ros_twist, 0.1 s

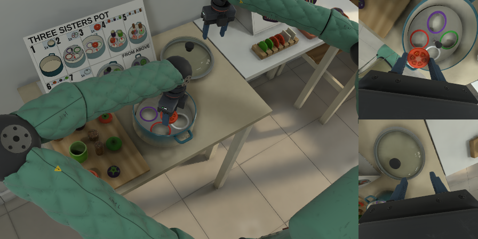R 894 -56 962, 0 0 -100, 2 -100 0, 58. L 597 194 938, 0 0 -100, 77 -64 -1, 54. Base. Camera -20 449 1917, 50 -24 -83, -28 -95 10

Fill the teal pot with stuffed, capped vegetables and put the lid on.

right_twist: {linear: {x: 0.003, y: 0.001, z: -0.003}, angular: {x: 0.00, y: 0.00, z: 0.00}}
right_gripper: {position: 0.058}
left_twist: {linear: {x: 0.084, y: -0.124, z: -0.020}, angular: {x: 0.00, y: 0.00, z: 0.00}}
left_gripper: {position: 0.052}
cmd_vel: {linear: {x: 0.000, y: 0.000}, angular: {z: 0.00}}
